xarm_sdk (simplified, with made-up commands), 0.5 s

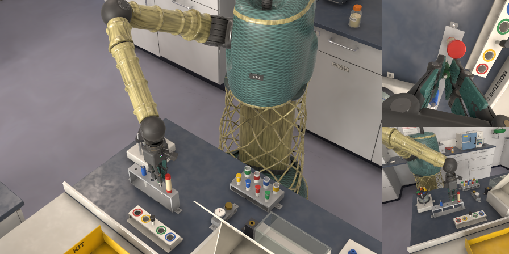R 781 -232 145, 0 1 -100, 92 -40 0, 12. Base. Camera 1975 354 1556, -70 -26 -67, -31 95 -5
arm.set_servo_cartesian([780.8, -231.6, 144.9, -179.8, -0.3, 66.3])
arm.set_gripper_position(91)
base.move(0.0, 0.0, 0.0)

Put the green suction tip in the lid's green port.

arm.set_servo_cartesian([762.4, -241.2, 243.4, -180.1, 0.0, 68.5])
arm.set_gripper_position(0)
base.move(0.1, 0.0, 0.0)
